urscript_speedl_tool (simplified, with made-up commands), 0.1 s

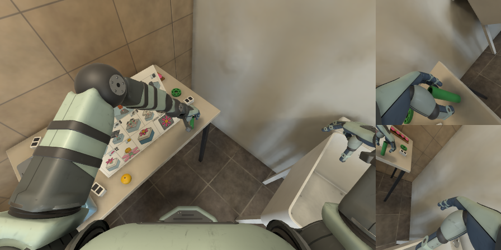R 444 442 217, 0 100 0, 0 0 100, 81, tips 13 -11 103, 20 89 104, 5 90 105, -8 34 56. L 17 643 435, -3 100 2, -70 -1 -71, 47, tips 13 -10 105, 20 -69 105, 5 -71 105, -8 -34 56. Base. Head 0 57. Camera 701, 0 84 54, 100 0 0

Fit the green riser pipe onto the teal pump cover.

right: speedl(in_tool([0.000, 0.000, 0.000, 0.00, 0.00, 0.00]), a=5)
right: rq_move(0)
right: set_thumb([0.000, 0.000, 0.000])
right: set_index([0.000, 0.000, 0.000])
right: set_middle([0.000, 0.000, 0.000])
right: set_ring([0.000, 0.000, 0.000])
left: speedl(in_tool([0.000, 0.000, 0.070, 0.00, 0.00, 0.00]), a=5)
left: rq_move(120)
left: set_thumb([0.000, 0.000, 0.000])
left: set_index([0.000, 0.000, 0.000])
left: set_middle([0.000, -0.017, 0.000])
left: set_ring([0.000, 0.000, 0.000])
set_base([0.000, 0.000, 0.00])
set_head([0.00, 0.00])
